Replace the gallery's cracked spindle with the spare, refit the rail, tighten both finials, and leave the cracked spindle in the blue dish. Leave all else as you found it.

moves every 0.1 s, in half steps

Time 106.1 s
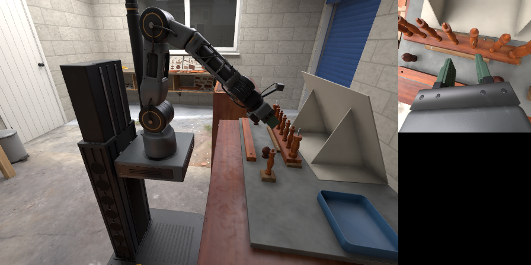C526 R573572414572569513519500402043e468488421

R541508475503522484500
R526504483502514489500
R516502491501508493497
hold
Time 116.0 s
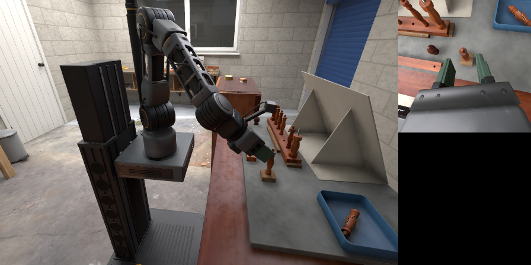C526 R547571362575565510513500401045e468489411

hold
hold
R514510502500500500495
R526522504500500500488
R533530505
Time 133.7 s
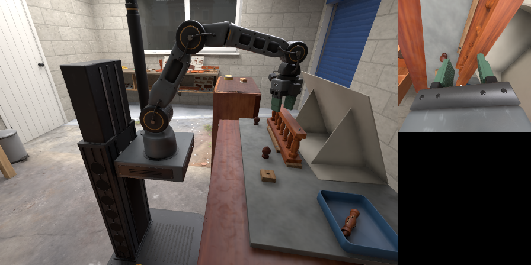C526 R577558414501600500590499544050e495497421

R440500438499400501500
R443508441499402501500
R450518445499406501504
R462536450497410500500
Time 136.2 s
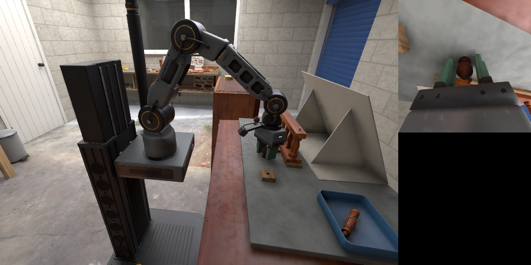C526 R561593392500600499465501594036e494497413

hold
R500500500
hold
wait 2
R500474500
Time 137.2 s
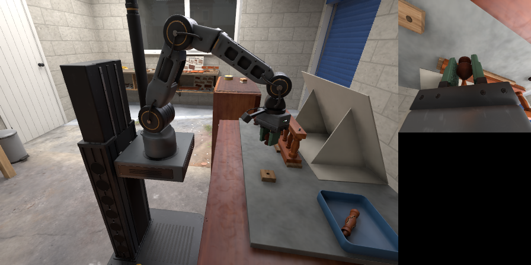C526 R561576391501600500449501586028e487493414

R509392490500412503500
R520404486499402501500
R533424484499400501500
R558456480499398501500
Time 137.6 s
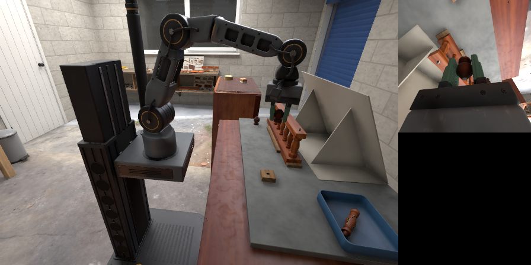C526 R566555388500600500405500532028e487493414

R577484477500398500500
R571504480500416500500
R553512486499438499500
R529512494499462499500
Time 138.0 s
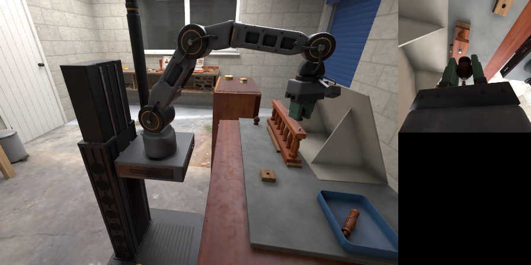C526 R580554384499600500405499469028e500500410

R513512498500482500500
hold
hold
R500502500
hold
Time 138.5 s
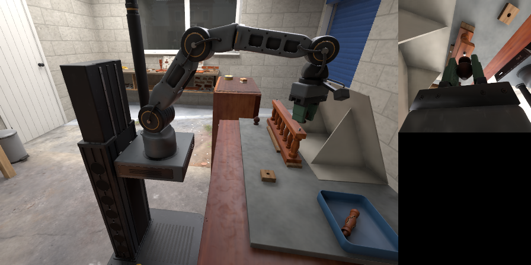C526 R582555384500600500408500462028e502502410

hold
hold
R499512499500498497500
R499522499
R500520500
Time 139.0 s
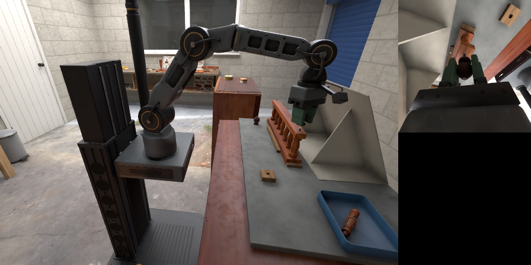C526 R581558384501600500408501461028e501501410

R500516500
R500512500
R500510500500508500500
R500506500500548500500
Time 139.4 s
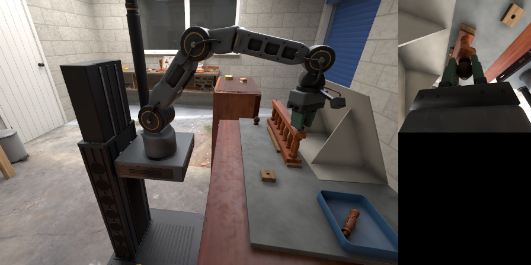C526 R582561384501600500407501463028e501501410

R500502500501592501500
R500502500501610501500
R500502500501612499500
R500502500501614499500
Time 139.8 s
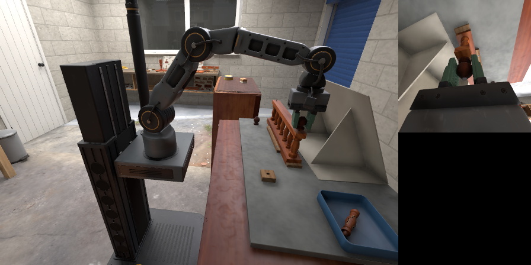C526 R582561384500600499408500539028e502502410

R500502500501614499500
R500502500501614499500
R500502500501614499500
R500502500501612499500
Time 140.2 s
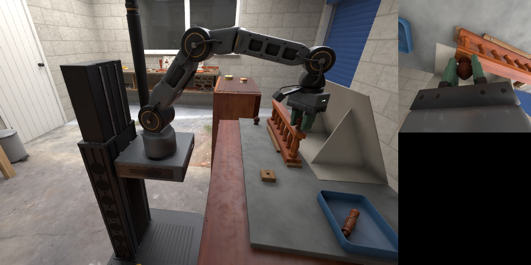C526 R582561384500600499470501596028e502502410

R500502500501614499500
R500502500501614499500
R500502500501614499500
R500502500501614499500
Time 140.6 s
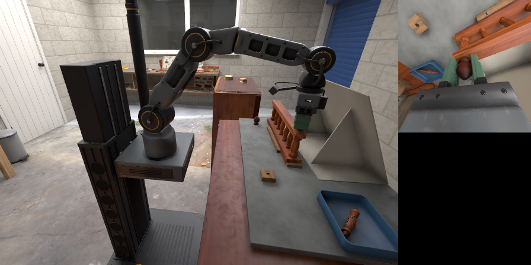C526 R582561384499600499554501584028e502502410

R500502500501614499500
R500502500501612499500
R500502500501612499500
R500502500501614499500
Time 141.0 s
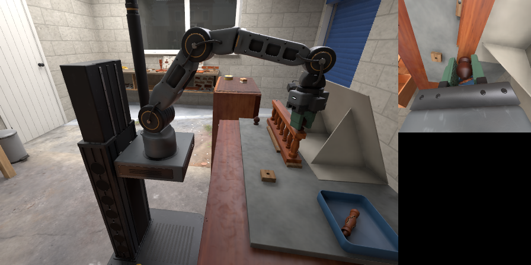C526 R581561384499600500599501513028e502502410

R501502499501606499500
R501502499501566499500
hold
hold
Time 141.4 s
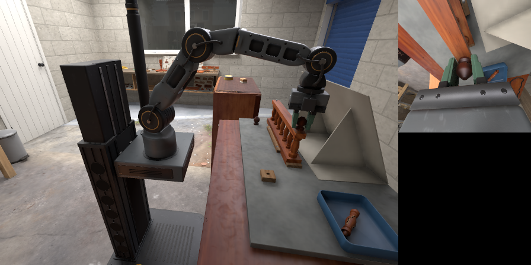C526 R582561384499600500593501462028e502502409

hold
R500502500501500499510
R500502500501500499508
hold
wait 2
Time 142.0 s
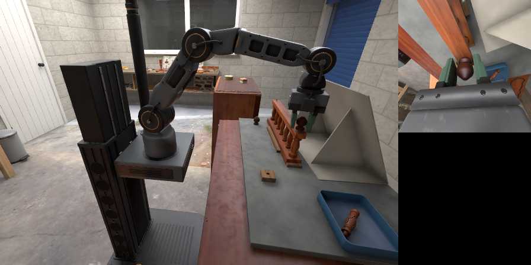C526 R582562384499600501593501462036e502502409

hold
R500498500499474499500
R500498500499426499500
R500498500499396501500
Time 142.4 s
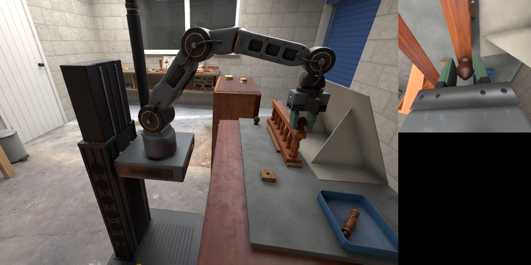C526 R581561384500600500600500498036e502502409

R500498500499388501500
R500500500500386500500
R500500500500386500500
R499500499499388501500
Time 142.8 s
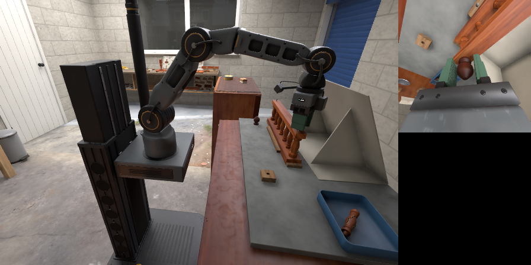C526 R582561384500600500566500575036e502502409

R500500500499388501500
R500500500500386500500
R500500500499386499500
R500500500497386500500
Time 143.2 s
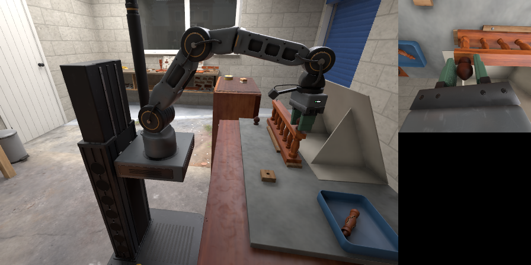C526 R581561384500600499485501599036e501502410

R500500500499388501500
R500500500499388501500
R500500500500388500500
R500500500500386500500
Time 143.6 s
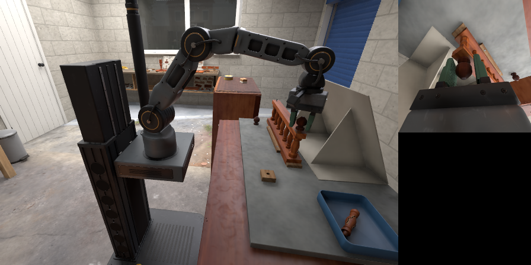C526 R581561384500600500415500552036e501501410

R501500499497386500500
R500500500497388500500
R499500501500386500500
R500500500500412500464
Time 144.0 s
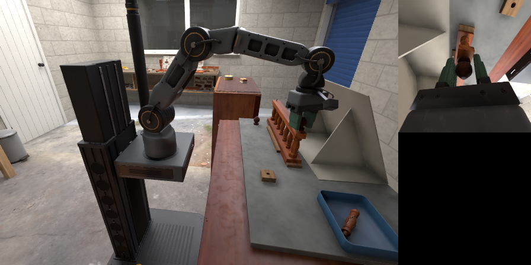C526 R581561384501600500404501470036e501501410

R501500499500460500500
R500500500500490500500
R500500500
hold
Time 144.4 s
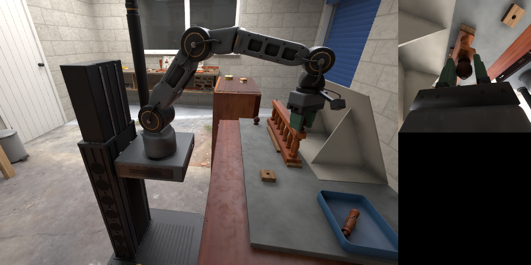C526 R582561384501600500408501461036e501501410

hold
hold
hold
hold
hold
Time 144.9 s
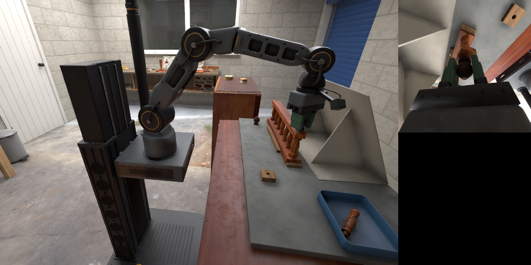C526 R582561384501600500408501461029e502502410

R500500500500526500500
R500500500500572500500
R500500500500602500500
R499500499501612499500
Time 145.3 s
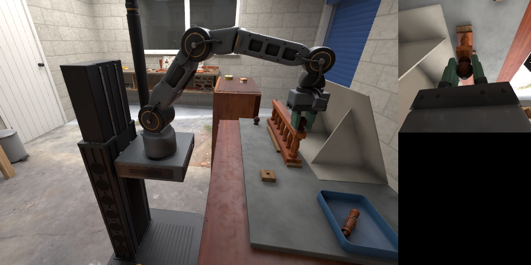C526 R582561384500600500402500517029e502502410

R499500499501614499500
R500500500501614499500
R500500500503614500500
R500500500503614500500
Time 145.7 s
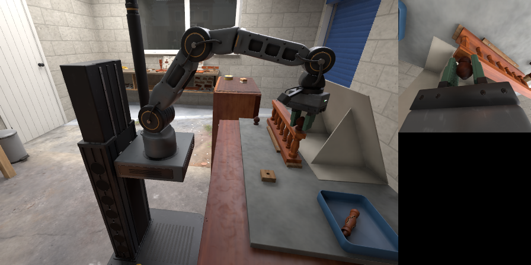C526 R582562384500600500451500587029e502502410

R500500500501614499500
R500500500501614499500
R500500500501612499500
R500500500503612500500
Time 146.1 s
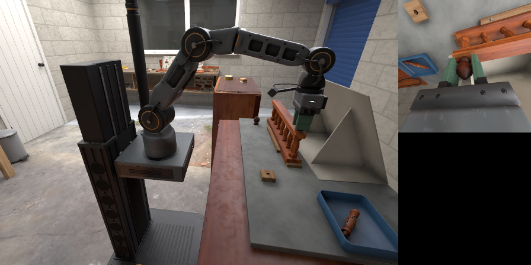C526 R582562384500600499534501594029e502502410

R499500501503614500500
R499500501501614499500
R499500501501614499500
R500500500501614499500
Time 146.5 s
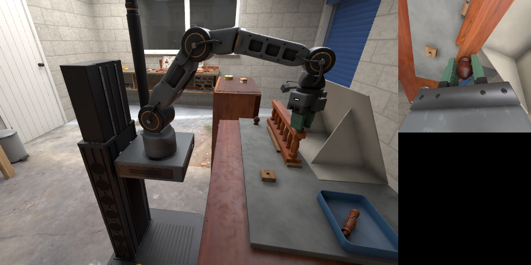C526 R581562384499600500594501533029e502502410

R500500500501614499500
R500500500501612499500
R500500500501586499510
R501500501501542499507
